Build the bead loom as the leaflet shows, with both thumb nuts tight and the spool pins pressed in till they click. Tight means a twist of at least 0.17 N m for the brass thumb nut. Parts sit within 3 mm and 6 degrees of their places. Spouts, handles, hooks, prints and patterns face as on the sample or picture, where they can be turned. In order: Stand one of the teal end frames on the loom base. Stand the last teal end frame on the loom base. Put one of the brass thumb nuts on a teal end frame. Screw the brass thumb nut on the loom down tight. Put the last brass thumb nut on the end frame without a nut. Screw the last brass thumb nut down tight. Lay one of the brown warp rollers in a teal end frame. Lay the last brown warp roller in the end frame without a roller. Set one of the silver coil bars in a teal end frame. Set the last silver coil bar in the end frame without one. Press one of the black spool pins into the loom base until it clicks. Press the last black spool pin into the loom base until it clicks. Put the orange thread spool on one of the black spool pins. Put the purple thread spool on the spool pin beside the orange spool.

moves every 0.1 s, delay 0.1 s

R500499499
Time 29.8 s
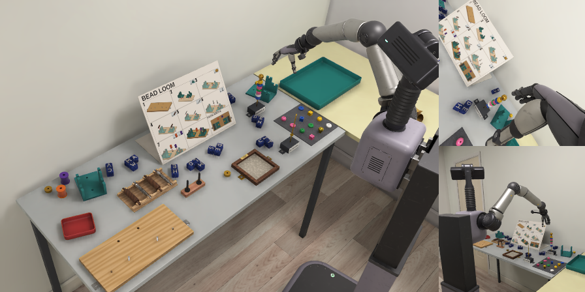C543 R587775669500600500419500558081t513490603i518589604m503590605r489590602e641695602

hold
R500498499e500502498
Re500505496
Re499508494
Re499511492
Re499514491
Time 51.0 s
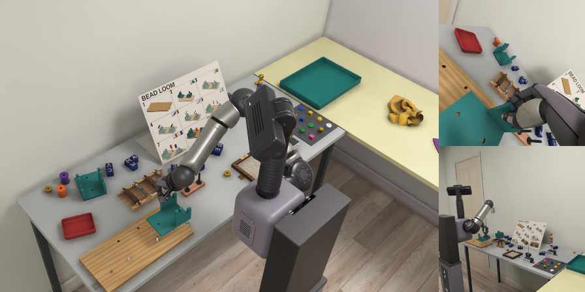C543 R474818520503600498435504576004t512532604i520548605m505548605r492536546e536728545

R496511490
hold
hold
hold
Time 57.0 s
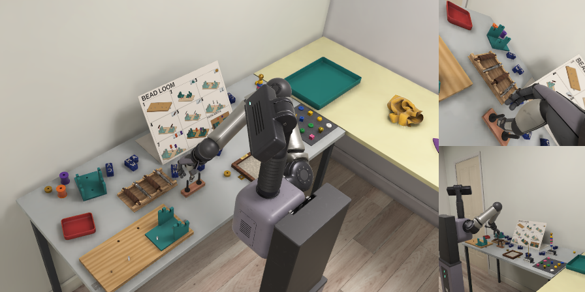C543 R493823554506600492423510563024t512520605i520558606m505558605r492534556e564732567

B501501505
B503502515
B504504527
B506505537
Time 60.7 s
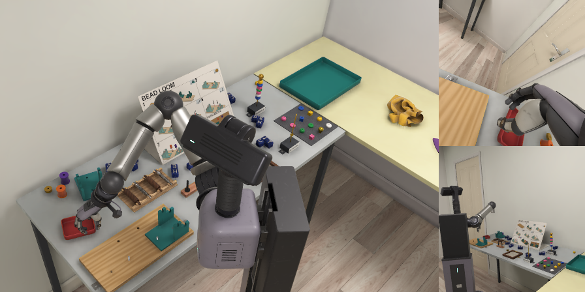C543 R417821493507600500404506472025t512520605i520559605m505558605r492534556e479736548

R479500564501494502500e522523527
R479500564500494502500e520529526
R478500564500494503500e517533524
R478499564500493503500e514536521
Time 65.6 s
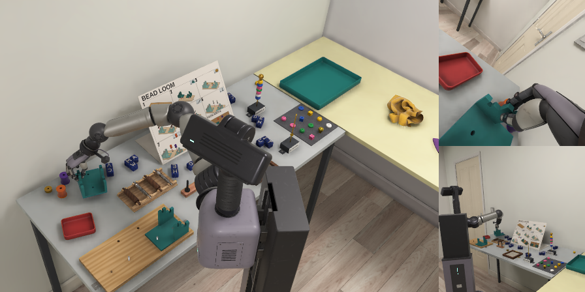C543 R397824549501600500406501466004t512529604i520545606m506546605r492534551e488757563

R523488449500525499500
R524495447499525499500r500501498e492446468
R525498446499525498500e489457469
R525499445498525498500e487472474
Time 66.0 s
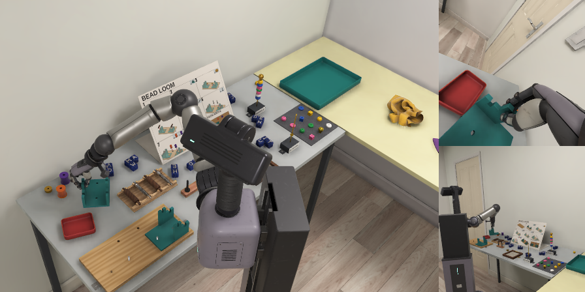C543 R404819533502600501400502492004t513530604i519546606m505546605r492534549e489739557

R525499445499526499500e485480477
R524499444499526499500r500501499
R524499444499525499500
R524499444499525499500
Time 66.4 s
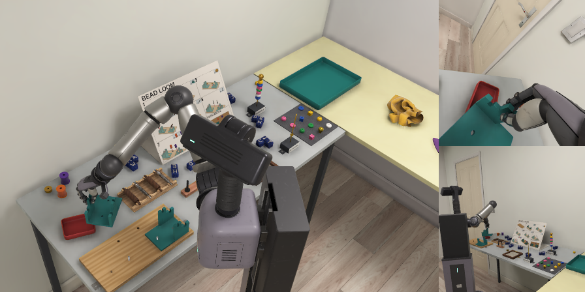C543 R413819516504600499402504520004t513530604i519546606m505546605r492535547e484731548

R525500444499525499500
R525500444499525499500
R525500444499524499500e472490453
R524501445498524499500e474494452
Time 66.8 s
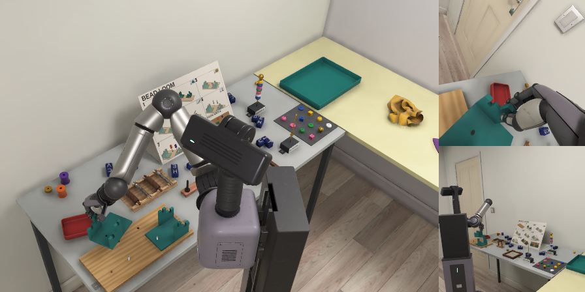C543 R422819498505600497412506547004t513530604i519546606m505546605r492536547e476726535

R524503448498523499500e476497452
R520507457499520499500e479501458
R515509469499516499500
R509508482
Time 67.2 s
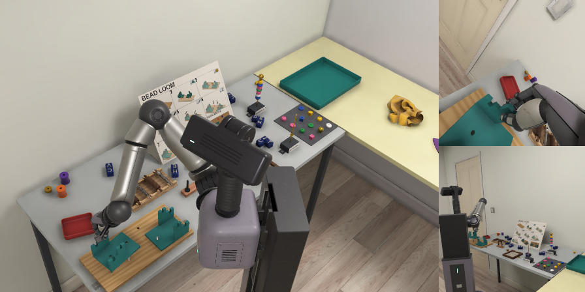C543 R430820481504600495427507568004t513530604i519546606m505546605r492536547e469724519

hold
hold
R501500499
hold
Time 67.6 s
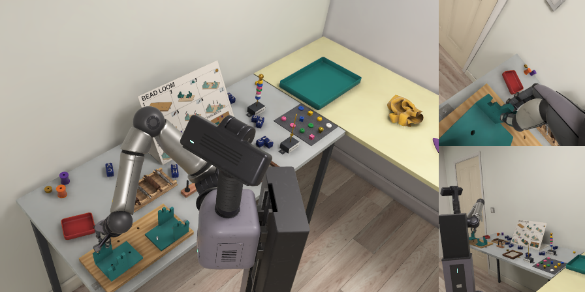C543 R432822477504600494433508573004t513530604i519546606m505546605r492536547e466725514

hold
hold
hold
R500500500
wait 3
R499504499501501502500
R499508499502501503500
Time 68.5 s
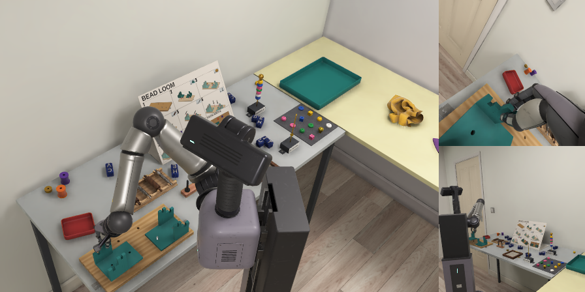C543 R432822477505600494432508573004t513530604i519546606m505546605r492536547e466725514

R499510499
R499510499
R499509499
R500508499
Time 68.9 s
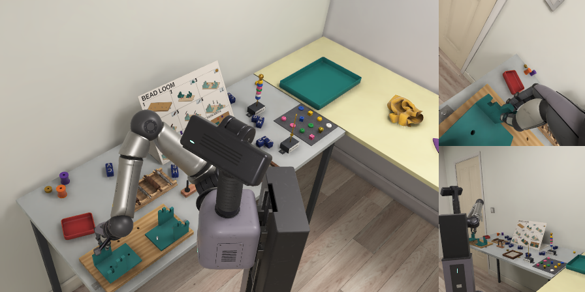C543 R431825477502600495433505574004t513530604i519546606m505546605r492536547e464726511

hold
hold
R501500500
hold
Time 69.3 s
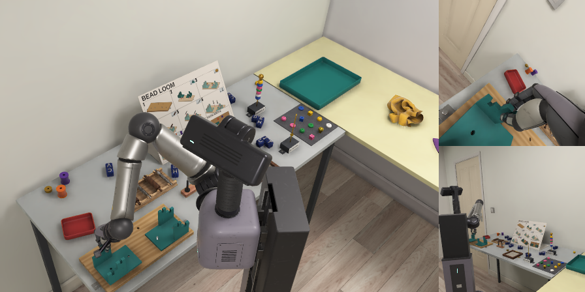C543 R431828477502600495433505574004t513530604i519546606m505546605r492536547e463728510

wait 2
R500502499
R500506499500501501500
R500509499
R501509499t502520492m500493497
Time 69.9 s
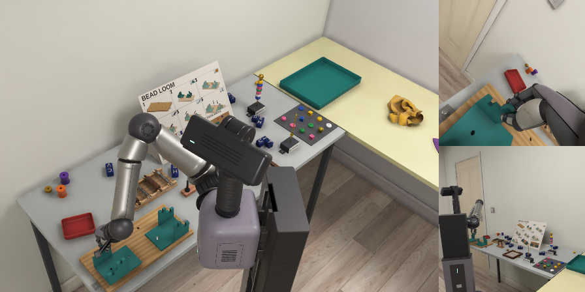C543 R431828477502600495433505574004t513530604i519546606m505546605r492536547e463728509

hold
hold
hold
hold
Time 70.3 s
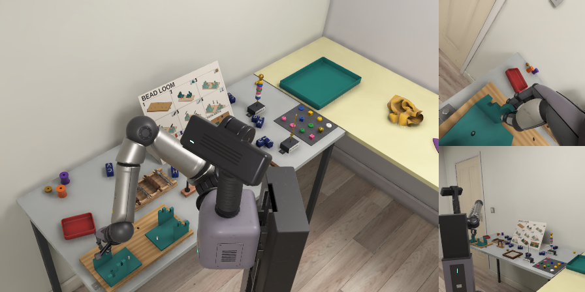C543 R431831477501600495434504575004t512530604i519546606m506547605r492536547e462729508

R500500500t501510497i499495498m499496498
Rt500501500i500499500m500499500
Rt500499500i500502500m500502500
Rt500498500i500503500m500503500
Rt500497500i500504500m500504500
R500498499t500493500i499510500m500508500r500499502
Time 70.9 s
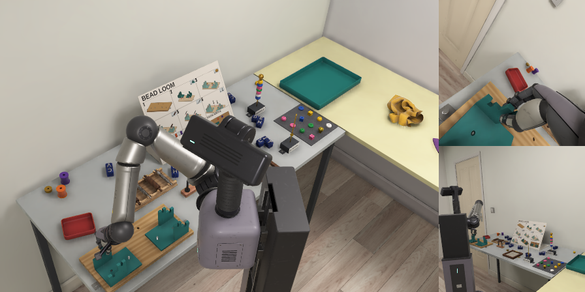C543 R431831477501600495434504575009t512527605i520548606m506549605r492536547e462729508

R501490499t501492500i500510500m500509500r500498505
R500481501t501496500i500507499r500498505e509491510
R496472511500501500500r500499505e515488520
R490470523500503500500r500500504e518488528
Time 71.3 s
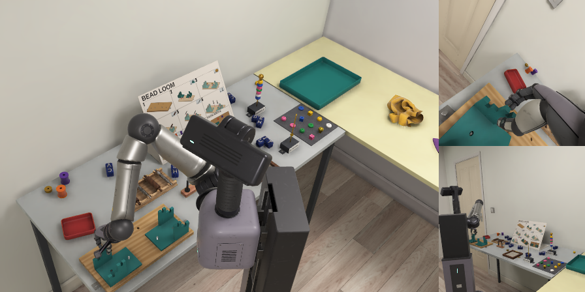C543 R431828477501600495434504575024t513520605i519557606m506557605r492534551e463728509

R483477538500505500500r500500503e518493534
R477487549500507500500e515499536
R474495556501508500500e512505535
R474500556501508500500e509508532
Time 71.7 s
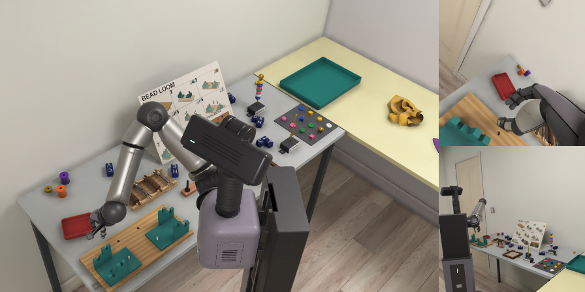C543 R425821489501600495438505578025t513521605i519558605m506558605r492534555e468725519

R479505547501507500500
R485509535500505500500
R492509520
hold
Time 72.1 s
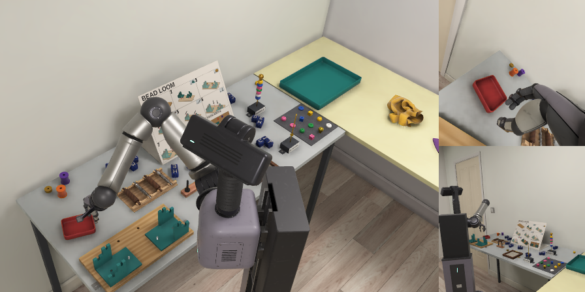C543 R417822504501600495444505583025t513521605i519558605m506558605r492534555e469728528

R499501502
hold
hold
B501501500
B508506500
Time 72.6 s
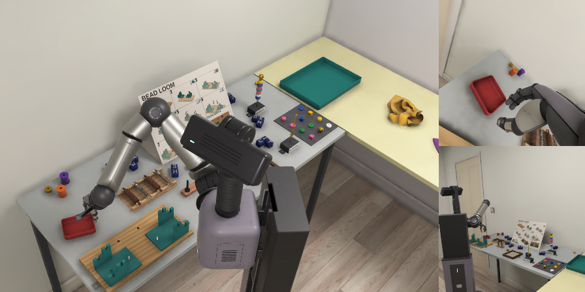C543 R417823506501600495444505583025t513521605i519558605m506558605r492534555e469729529

B520515500
R498500497501500500500 B531524500
B538529500
B538528500
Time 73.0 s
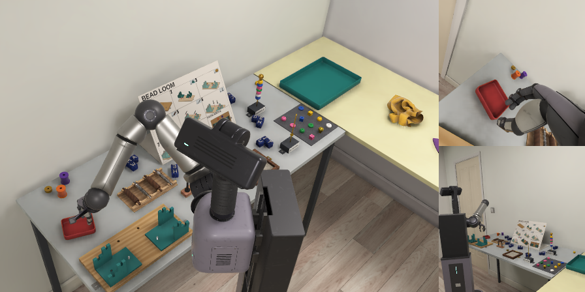C543 R410823500500600495444505583025t513521605i519558605m506558605r492534555e462729523

B530522500
B517513500
hold
R505498502
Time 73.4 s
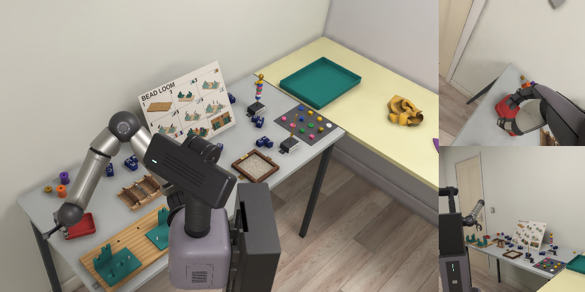C543 R396824488501600496444504583025t513521605i519558605m506558605r492534555e450729512

hold
hold
hold
hold
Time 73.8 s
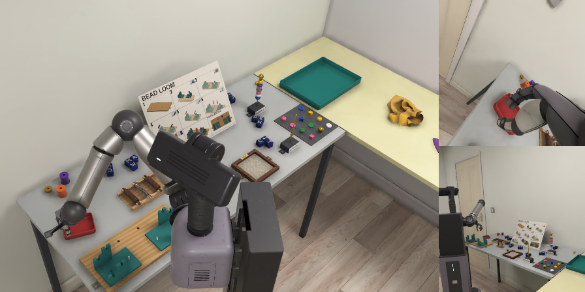C543 R398823490500600495444504583025t513521605i519558605m506558605r492534555e450729513

hold
hold
R496499508500501500500t500492500i500508500m500508500
R491499519500503500500
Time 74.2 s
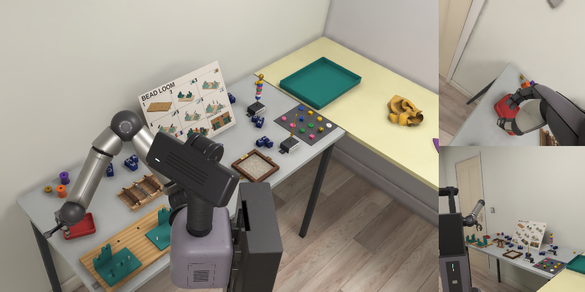C543 R398823489500600495444504583025t513521605i519558605m506558605r492534555e450729513

R483499535501505500500
R478499548501506500500e504510518
R474500557501507500500e503513520
R472500561501508500500e502515520
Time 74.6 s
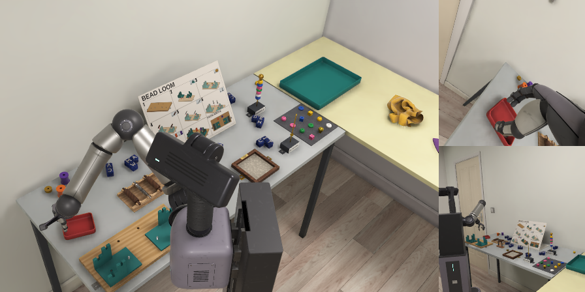C543 R393823498500600496448504585040t513513605i519566605m506566605r492534555e451730516

R471499563502509500500e499516517
R471499563502509501500e496518514
R471502563502509501500e493521511
R472505562502509501500e490524508
